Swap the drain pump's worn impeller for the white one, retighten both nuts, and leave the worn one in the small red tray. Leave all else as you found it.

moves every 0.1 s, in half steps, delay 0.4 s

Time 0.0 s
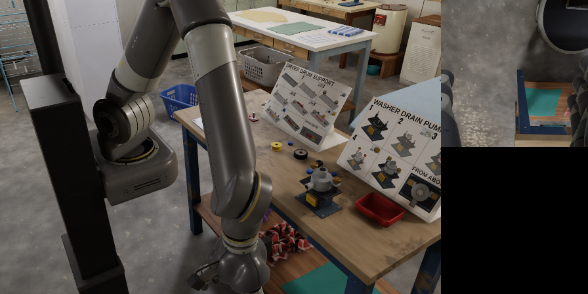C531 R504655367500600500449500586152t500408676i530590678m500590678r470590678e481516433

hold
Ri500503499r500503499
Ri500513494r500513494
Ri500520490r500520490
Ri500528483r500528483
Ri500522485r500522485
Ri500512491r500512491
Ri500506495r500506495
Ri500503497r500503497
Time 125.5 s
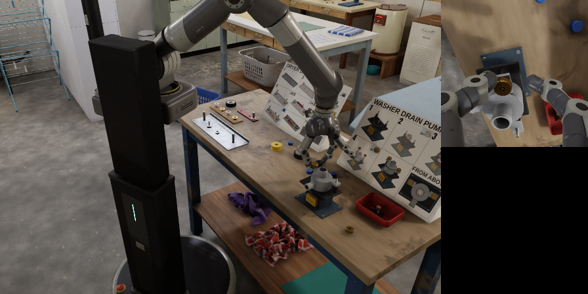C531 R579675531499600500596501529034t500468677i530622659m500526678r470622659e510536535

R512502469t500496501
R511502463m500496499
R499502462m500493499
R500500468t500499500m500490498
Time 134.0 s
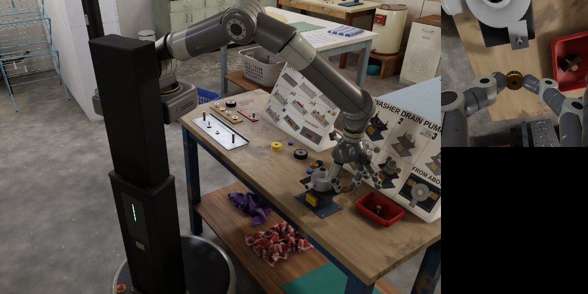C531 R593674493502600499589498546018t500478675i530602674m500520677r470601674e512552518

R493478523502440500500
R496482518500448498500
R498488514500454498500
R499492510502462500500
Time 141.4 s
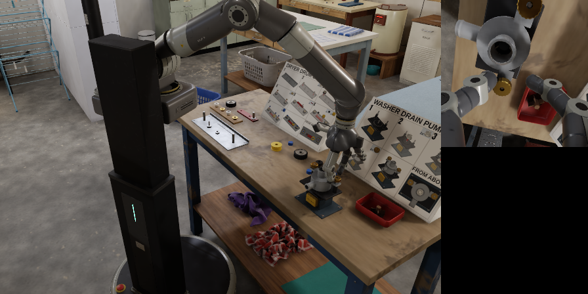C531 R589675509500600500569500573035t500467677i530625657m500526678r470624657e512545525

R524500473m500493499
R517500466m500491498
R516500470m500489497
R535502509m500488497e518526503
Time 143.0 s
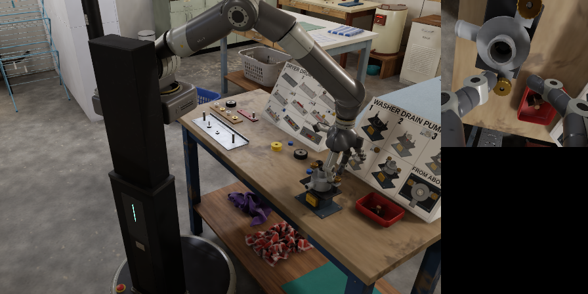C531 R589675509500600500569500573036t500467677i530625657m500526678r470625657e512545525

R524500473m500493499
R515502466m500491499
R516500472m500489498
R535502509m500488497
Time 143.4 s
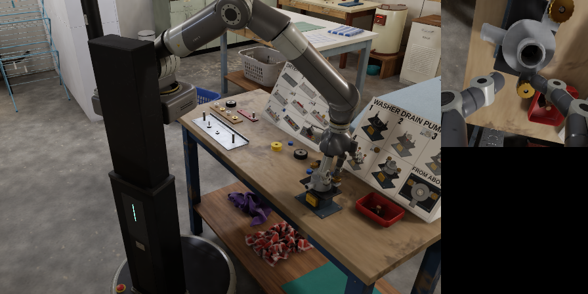C531 R586675502500600500568500573034t500474675i530625657m500532679r470625657e511546522

R552500548m500489497
R529500553m500499499
R492500531m500503501
R472500524m500504501
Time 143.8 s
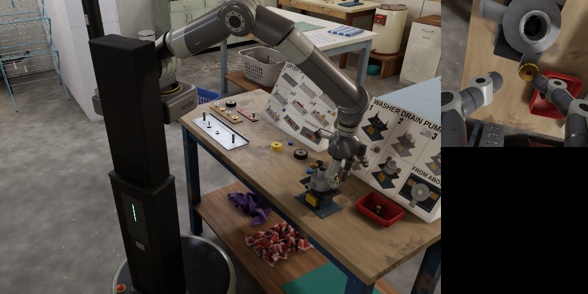C531 R591675497500600500569500573032t500472676i530625657m500527679r470625657e514551521

R473502533t500504499m500503501
R485500538t500506499
R486500530t500509498
R469500492t500512497
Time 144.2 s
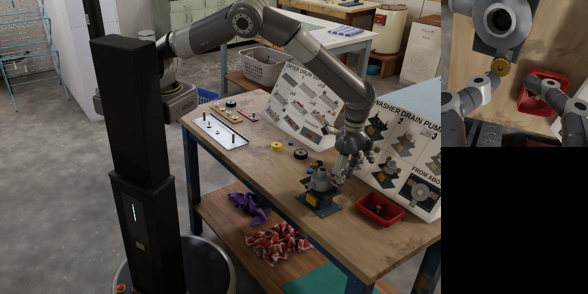C531 R594675503500600499568501573033t500468677i530625657m500524677r470625657e515550525

R452500455t500512497e466484467
R468500451t500506499
R502498472t500499500
R521500479t500497501
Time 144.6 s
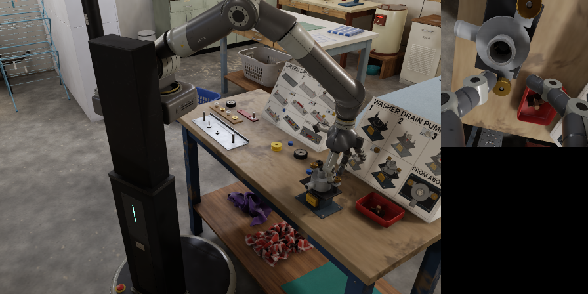C531 R589675509500600500569500573035t500467677i530625657m500526678r470625657e512545526

R524502473m500493499
R517502466m500491498
R515500468m500489497
R521500495m500488497
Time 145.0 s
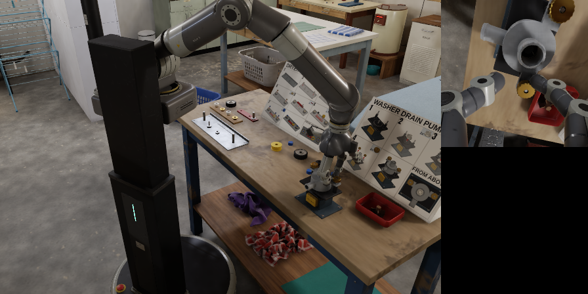C531 R586675502500600500568500573034t500475675i530625657m500532679r470625657e510547521

R527500520m500489497
R519500523m500498500
R507500509m500503501
hold
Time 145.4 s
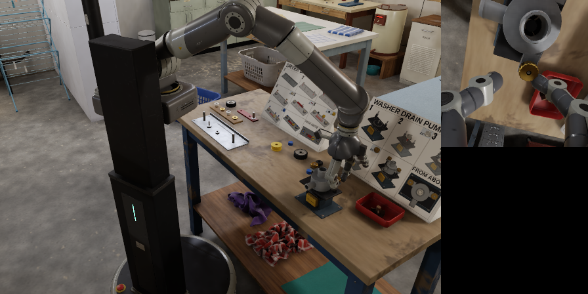C531 R590676496500600500569500573032t500473676i530625657m500528678r470625657e513551520

Rm500503501
R503500505
R516498516
R524498528m500501500
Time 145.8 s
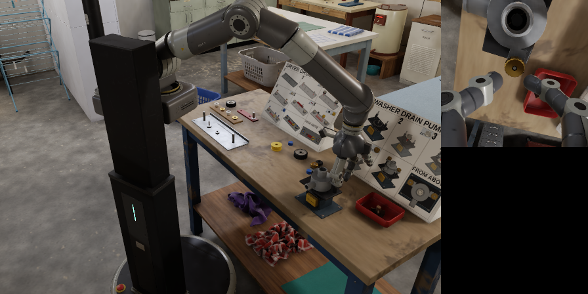C531 R593676500500600500569500573028t500472676i530625657m500524677r470625657e514552522

R506498527
R483498522
R472500524
R473502533
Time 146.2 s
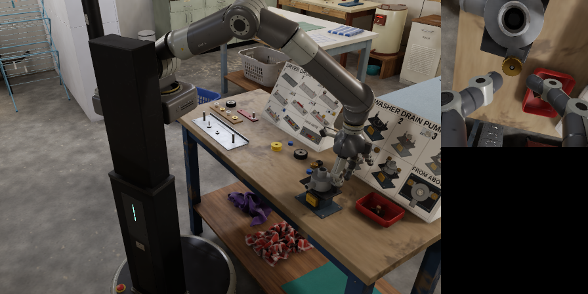C531 R596675502500600500569500573030t500472676i530625657m500525678r470625657e516553524

R483500536t500506499
R486500530t500509498
R469500494t500511497
R452500455t500512497
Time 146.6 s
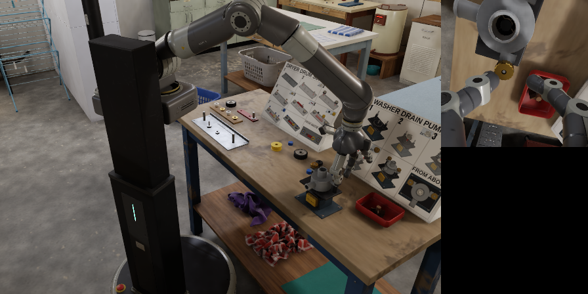C531 R593675505500600499569501573037t500466677i530625657m500526678r470625657e514548525

R468500453t500505499
R502498474t500499500
R521500481t500497501m500495499
R524500473m500492499
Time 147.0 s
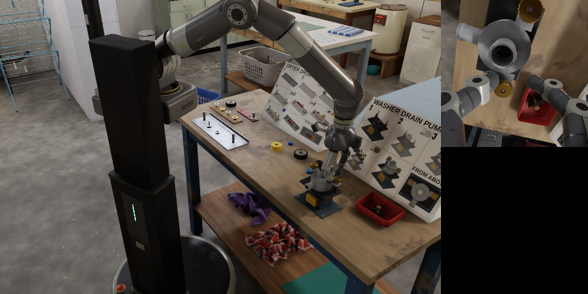C531 R587675506500600499569501573031t500472676i530625657m500526678r470625657e510544524

R517500466m500491498
R518500470m500489497
R535500509m500487497
R552500550m500489497
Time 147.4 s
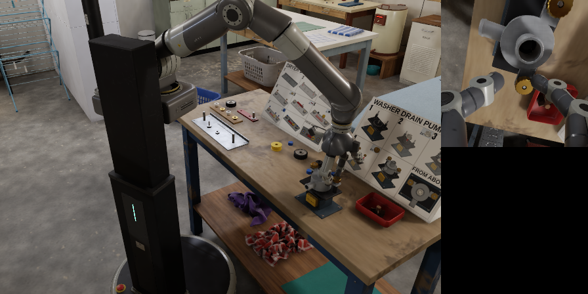C531 R587675501500600500568500573036t500473675i530625657m500533679r470625657e511547522

R531500553m500499500e515504520
R492502531m500503501
R472500524m500505502
R471502532
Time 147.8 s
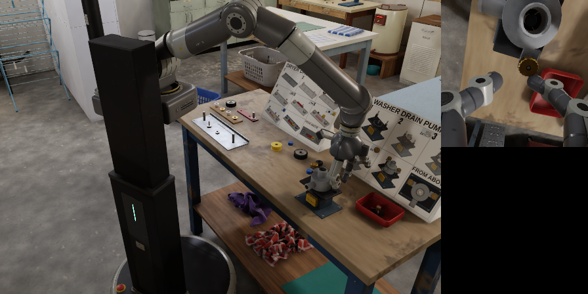C531 R594675499500600501569500572027t500472676i530625657m500523677r470625657e516552524

R483502538t500506499
R486502530m500501500
R469502492t500511498
R452500455t500511498
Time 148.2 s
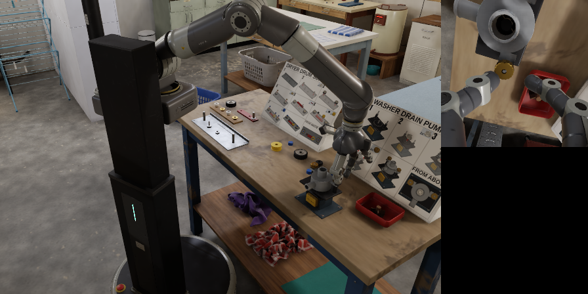C531 R593675504500600499569501573035t500467677i530625657m500525678r470625657e514548525

R468500451t500505499
R502498472t500499500
R521500479m500495499
R524500473m500493498
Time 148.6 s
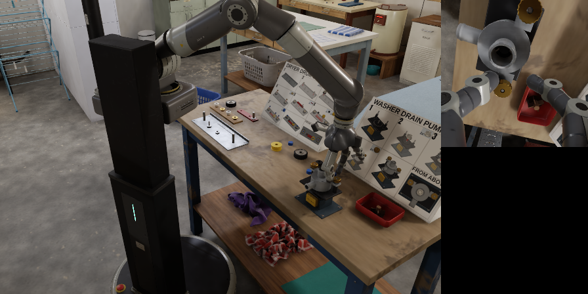C531 R587675506500600499569501573031t500472676i530625657m500526678r470625657e510544523

R517500466m500491498
R516500470m500489497
R535502509m500487497
R552500550m500489497
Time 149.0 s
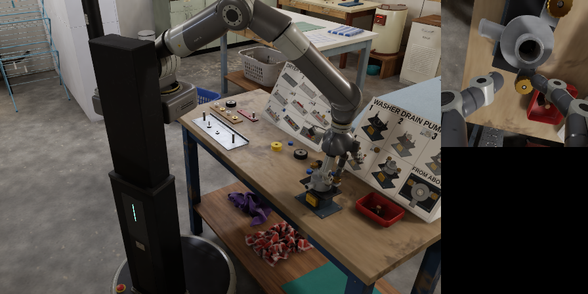C531 R587675501500600500568500573037t500473676i530625657m500533679r470625657e511547522

R531500553m500499500
R492500531m500503501
R472500524m500505502
R473502533m500503501
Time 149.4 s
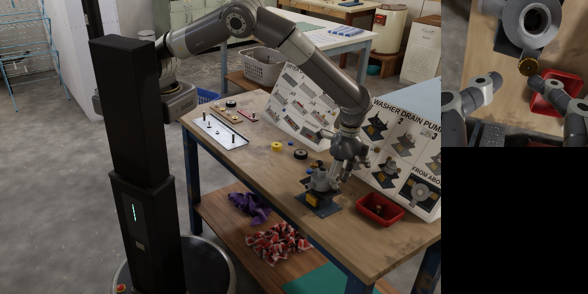C531 R594675499500600501569500572027t500472676i530625657m500523677r470625657e515552523

R485502538t500505499
R486504530t500508498
R467504491t500511498e476484483
R450502455t500512498
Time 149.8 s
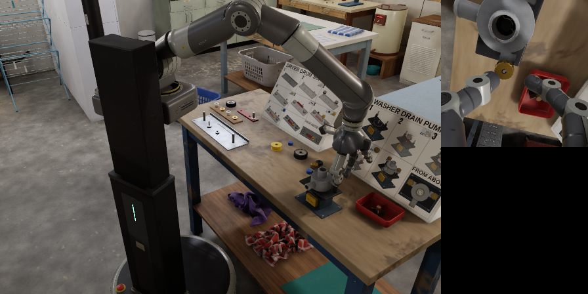C531 R593675504500600499569501573035t500467677i530625657m500525678r470625657e514548525

R468500451t500506499
R504498472t500499500
R521500479
R522500471m500493498
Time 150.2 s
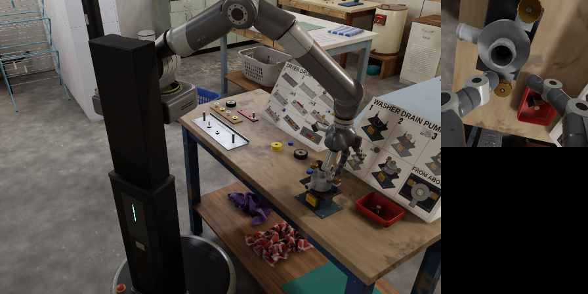C531 R587675506500600499569501573031t500471676i530625657m500526678r470625657e510545523

R515500466m500491498
R518498472m500489497
R537500509m500487497
R552502548m500489497
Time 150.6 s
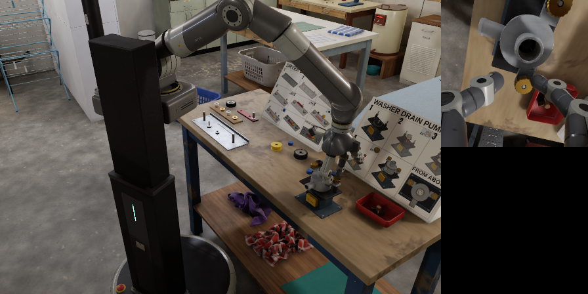C531 R587675501500600500568500573037t500473676i530625657m500533679r470625657e511548521

R529500553m500499500
R492500531m500503501
R473500522m500504502
R473502531m500503501
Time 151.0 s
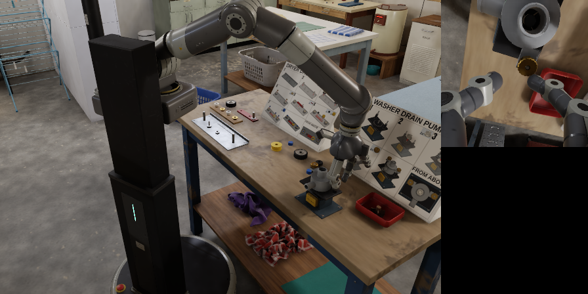C531 R594675499500600501569500573028t500472676i530625657m500523677r470625657e515552523

R483502538t500505499
R487504535t500508499
R482504510t500511498
R478502483502498498500t500512498
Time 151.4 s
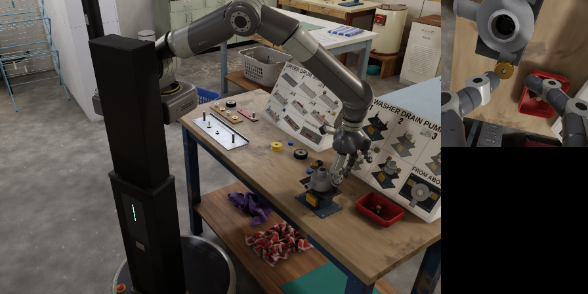C531 R593675504500600499569501573034t500467677i530625657m500525678r470625657e514548525

R488500470502492500500t500509498
R504500474500482500500t500503499
R512502486500472500500t500498500
R511504491500464500500t500496501
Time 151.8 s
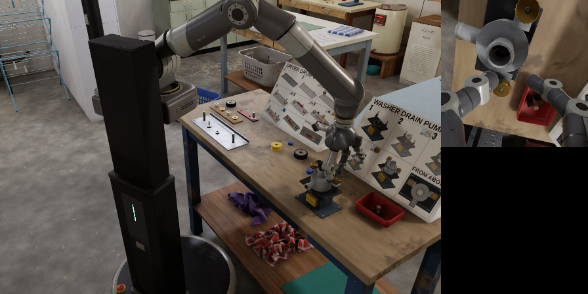C531 R589675508500600500569501573032t500471676i530625657m500526678r470625657e512545525

R505504495500460500500t500496501
R500504498500464500500
R500502500500478500500t500499500
hold
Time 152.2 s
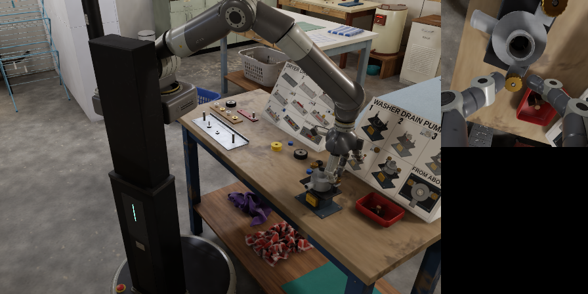C531 R589675504500600500556500583028t500474675i530625657m500526678r470625657e512548522

hold
hold
Rt500505500m500495500
R498500500500502500500
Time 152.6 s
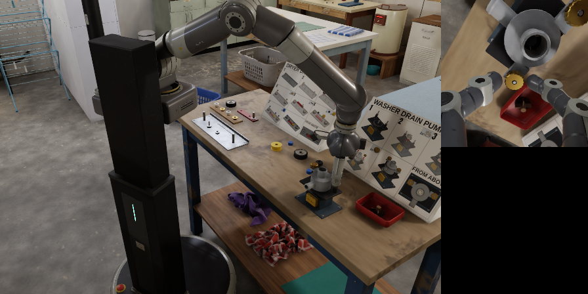C531 R590676503500600500536500593031t500472676i530625657m500526678r470625657e512549521

Rm500495500e495500493
R500500502500502500500t500505500m500495500
R500500500500502500500t500504499m500494498r500499501
R500500500500508500500t500514495i500496503m500478491r500494505
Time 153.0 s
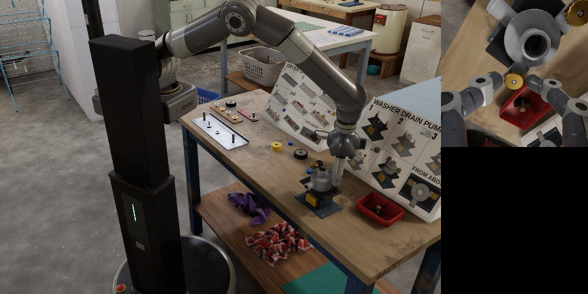C531 R590676503500600500537500593025t500475676i530625657m500523678r470625657e512549521

R500500500500530500500t500523490i500493506m500465482r500493506
R500498500500552500500t500526488i500493506m500462479r500492506
R500498500500562500500t500526488i500492506m500461479r500492506
R500498500500564500500t500526488i500492506r500492506
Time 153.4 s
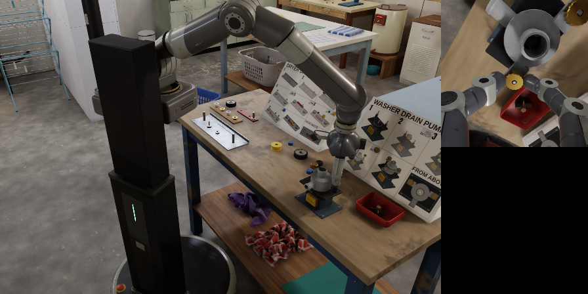C531 R590676503500600500540500592020t500477676i530624658m500520678r470623658e511549520

R500498502498564500500i500492506r500492505
R500498500498564500500i500492505r500492505
R500498500500562500500i500492505r500492505
R500498500500558500500i500494504r500492505
